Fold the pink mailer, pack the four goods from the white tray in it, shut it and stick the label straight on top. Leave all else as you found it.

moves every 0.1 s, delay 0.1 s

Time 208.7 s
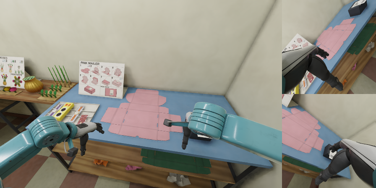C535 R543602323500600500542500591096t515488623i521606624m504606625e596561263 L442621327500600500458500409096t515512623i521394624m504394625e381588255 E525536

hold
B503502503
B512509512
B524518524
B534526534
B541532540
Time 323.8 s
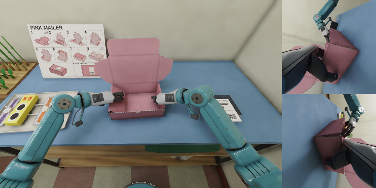C549 R522621343495578562400497495004t512543622i520561623m504562624e583604260 L465616339524578558407536490051t515486624i522421625m504420625e405606248 E500550

L500501501500500501500t500497500i499501500m500503500
L500503500500501507500t500495500m500505500
L500504500499501512500t500495500i499500500m500505500
L500504501498501512500t500496500i501500500m500505500
L499504501499501509500t500496500i501500500m500505500
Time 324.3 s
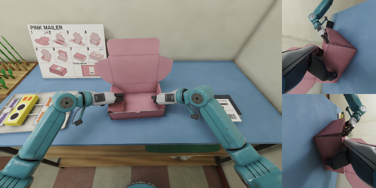C549 R522621343495578562400497495004t512543622i520561623m504562624e583604260 L464616339516581557404525491044t515482624i520420625m504425625e404605250 E500550

L498504501500501507500t500496500m500499500
L498504501500501506500t500496500
L498504501500501505500t500496500
L498504500501501505500t500496500
L498504500501501505500t500496500
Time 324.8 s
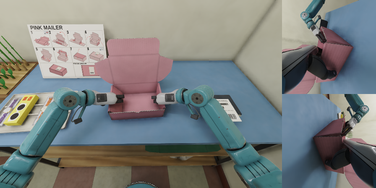C549 R522621343495578562400497495004t512543622i520561623m504562624e583604260 L463618339507582557401514493039t515476624i521420625m504424625e404603253 E500550

L497504500501502504500t500496500
L497503500501502502500t500497500
L498503500501502501500t500497500
Rt509523489 L499503501501501501500t500497500
L499502501t500497500
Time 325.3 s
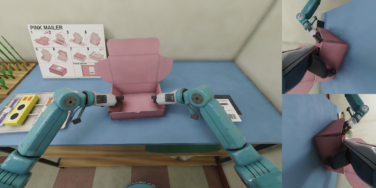C549 R522621343494578562400497495004t512543622i520561623m504562624e583604260 L462619338505581559400509496034t515471624i521419625m504424625e402602253 E500550

Lt500497500
hold
L500500501t499497500
L502498501498498497500t500496499i500504500m500502500
L504497501497497495500t501485495i499512499m500506499
L503499501498499498500t503474489i499519497m500510497
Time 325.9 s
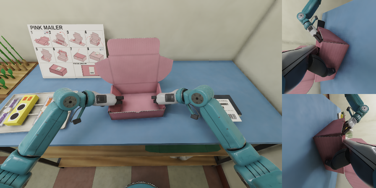C549 R522621343495578562400497495004t513543622i520561623m504562624e583604260 L462619338506582558401511494031t515468625i521421625m504424625e402603253 E500550

L501501501500501501500t504470486i499518496m500510497
L502502500502502502500t504470487i500513497m500508498
L502502500502502502500e503502498
L502502500502502501500
L502502500
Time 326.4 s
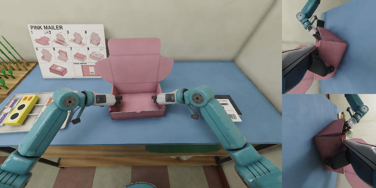C549 R522621343494578562400497495004t513542622i521561623m504562624e584604260 L461619339504581559401509495013t515460623i521432624m504433623e403603253 E500550

Lm500505499
L503501500500501500500t503477489
hold
Lt503475488i500511497m501507498
hold
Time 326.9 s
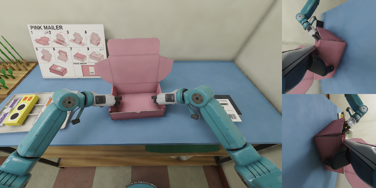C549 R522621343494578562400497495004t513542622i521561623m504562624e584604260 L461620339505580559400509496011t516459622i521433624m504434623e402603253 E500550

hold
L504501501497500503500
L504501502495500504500i499507498
Rm500493498 L503500501495504497500
L501500501497508489500
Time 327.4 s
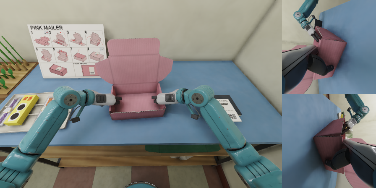C549 R522621343494578562400497495004t513542622i521561623m504562624e584604260 L460620339502583556400505496005t516457622i521437623m505437623e403602255 E500550

L500500501498510485500t503476489i500507498m500505499
L500500501499510485500m500506498
L501499501500506489500i500508498
Lt503475488i500506498m500504498
Li500506499
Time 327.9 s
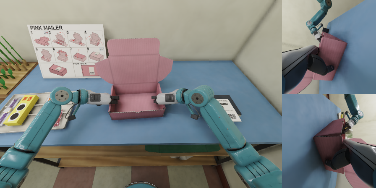C549 R522621343494578562400497495004t513542622i521561623m504562625e583604260 L460620339524582552403524507006t516459623i520438623m505438623e401601255 E500550

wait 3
L501500500t503473487
hold
L501500499
Lt503474487
hold
hold
L503500499504503498500
L504502498507501501500
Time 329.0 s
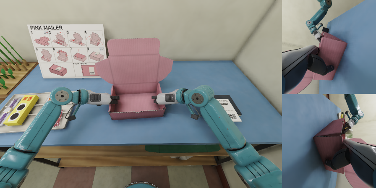C549 R522621343494578562400497495004t513542622i521561623m504562625e583604260 L460620339523582552403523506005t516459623i521438623m504438623e401601254 E500550

L505507498508499504500
L506512497507497507500t502473486i500504499
R499508500 L507513498505496508500
L507512498501496507500t504475488i500509497m500504499
L508513499500496507500
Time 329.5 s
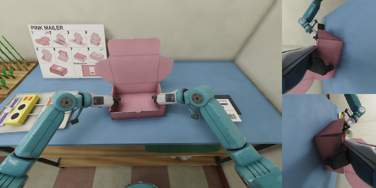C549 R523621343495578562400497495004t513542622i521561623m504562625e584604260 L460620339510578562401512502004t515457622i521438623m504437623e402603252 E500550

L507513499500495508500
hold
L506513500
hold
hold
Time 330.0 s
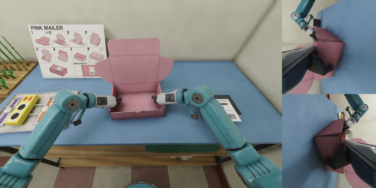C549 R523621344495578562400497495004t513542622i521561623m504562625e584604260 L460621339500579562400504495004t513458623i521439623m504438623e403604252 E500550

R496505500498497500500t505512495i500494498m500496498 L505508500t503487495i500504499m500502500
R493502500497495500500t500499500i500499500m500499500 L505504500498501501500t501500500i500500501m500501500
R494499500496496500500i500501500m500501500 L504500501496501500500t500501500i500499500m500499500
R496496500496498500500t500501499i500503500m500503500 L503496501496500500500t501500499i500497500m500497500
R497496500t501502499i500504500m500504500 L502496500498500500500t501498499i500497500m500496500
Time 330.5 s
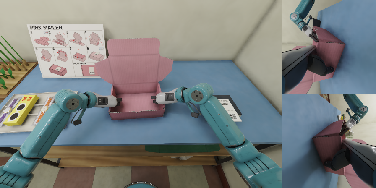C550 R521621343493580559400497491008t512537623i521560623m504561624e583603262 L461620338499581559400503495009t512463624i521439623m504439623e403603253 E500550

Rt501501499i500504500m500504500 Lt501498499i500497500m500496500
R499499500t502489500i500511502m500509501 Lt501510499i500489501m500490501
Rt502480500i500517502m500513501 Lt502521500i500482502m500485502
Rt503474500i500521502m500517501 Lt502528499i500479502m500482502
Rt501482500i500516501m500513500 L499501501t501518500i500485501m500486501
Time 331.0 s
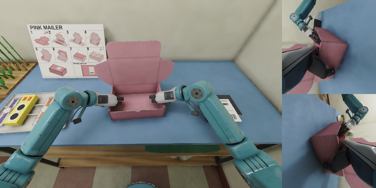C550 R520620342492582557401497490032t514526624i521573625m504572625e583602263 L462619338499582558400503495032t514474624i521427625m504427624e404603254 E500550

Rt500492500i500508500m500507500 Lt500508500i500493500m500493500
R500498501497501499500i500501500 L499498500497499501500t500501501i500499500m500499500
R500493501493502497500i500498500 L500493500493498502500i500502500m500502500
R501487501488502496500i500497500 L499487501488499502500i500503500
R503480501485501498500i500497500 L497480501484499500500m500501500
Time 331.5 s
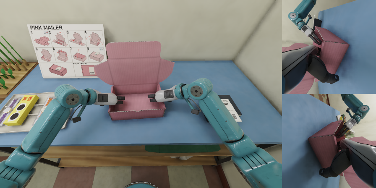C550 R521618343494584554400499492062t515509624i521587626m504584625e582601266 L461618338497584554400501494062t515491624i521413626m504415625e404602257 E500550

R503475501483500499500 L496475501483499499500e506486530
R504474501482500499500 L496474501483500499500
R506475501482500498500 L494476500482500499500
R510478500482500498500 L490478499482500499500
R515481499482500499500 L486481497482500498500
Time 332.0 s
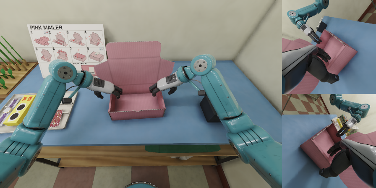C550 R523606342498597526400500493060t515509624i521584626m504584625e579591281 L459606337498597526400500493060t515491625i521415626m504416625e407594272 E500550

R519484499483500499500 L482484496482500498500e491479515
R516489499487500499500 L484489497487500499500e488481510
R507495499493500499500 L492495498494500500500
L498499499
R500500500
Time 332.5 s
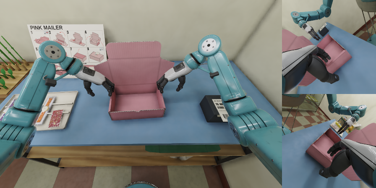C550 R530599340500600500400500493060t515509624i521584626m504584625e579583288 L452599334500600501400500493060t515491625i521415626m504416625e404585279 E500550

hold
hold
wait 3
R501508500e508500498 L500509500
R501516500e512500496 L501516499
R501517500e508502495 L501516499
